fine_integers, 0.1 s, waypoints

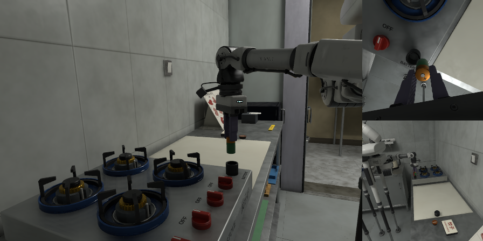R 543 206 200, 1 1 -100, 64 -77 0, 24. Base. Camera 372 864 372, 44 -88 -18, -90 -44 -5
54280,20639,19966,-29449,-10689,-155,2430,0,0,0

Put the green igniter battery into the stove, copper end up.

53687,22352,19389,-29453,-10705,-156,0,-70,49,-1
